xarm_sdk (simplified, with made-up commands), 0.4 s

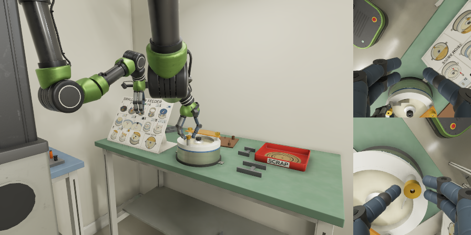R 579 45 137, -5 2 -100, -83 55 5, 31, tips 0 -25 146, 12 23 146, -12 24 147. L 511 274 243, 0 0 -100, 86 52 0, 30, tips 0 24 146, 12 -23 147, -12 -23 147. Base. Camera -186 -455 409, 79 58 -20, 59 -80 -1
right.set_servo_cartesian([578.8, 45.5, 137.5, 177.0, -0.6, -123.3])
right.set_gripper_position(208)
right.move_thumb(0.0, -24.6, 145.7)
right.move_index(11.5, 22.8, 146.1)
right.move_middle(-11.5, 23.7, 146.7)
left.set_servo_cartesian([511.2, 274.3, 242.8, -179.9, 0.2, 121.2])
left.set_gripper_position(204)
left.move_thumb(0.0, 24.0, 145.5)
left.move_index(11.5, -23.5, 146.9)
left.move_middle(-11.5, -23.4, 146.8)
base.move(0.0, 0.0, 0.0)

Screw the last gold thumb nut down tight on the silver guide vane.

right.set_servo_cartesian([580.8, 46.1, 137.6, 178.0, -0.1, -81.0])
right.set_gripper_position(207)
right.move_thumb(0.0, -24.5, 145.8)
right.move_index(11.5, 22.9, 146.1)
right.move_middle(-11.5, 24.2, 146.0)
left.set_servo_cartesian([511.4, 274.0, 242.8, -179.9, 0.2, 121.2])
left.set_gripper_position(208)
left.move_index(11.5, -23.6, 146.8)
left.move_middle(-11.5, -23.8, 146.7)
